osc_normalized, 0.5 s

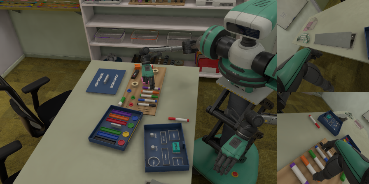R 321 -472 104, 0 1 -100, 49 87 0, 83, tips 15 -2 125, 24 96 126, 7 96 126, -10 40 66, -22 39 60. L 552 294 246, 1 0 -100, -100 0 -1, 96, tips 15 12 123, 21 -106 124, 4 -106 125, -13 -107 122, -28 -104 102. Base. Camera 1216 642 1196, -45 -63 -63, -78 62 -6

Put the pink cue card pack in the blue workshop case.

[-0.300, -0.655, -0.021, -0.004, 0.000, 0.052, -0.73, 0.000, 0.000, 0.000, 0.000, 0.000, 0.000, 0.000, 0.000, 0.000, 0.000, 0.000, 0.000, 0.000, 0.000, 0.000, 0.000, 0.000, 0.000, 0.000, 0.000, 0.000, -1.00, 0.000, 0.000, 0.000, 0.000, 0.000, 0.000, 0.000, 0.000, 0.000, 0.000, 0.000, 0.000, 0.000, 0.000, 0.000, 0.000, 0.000, 0.000]
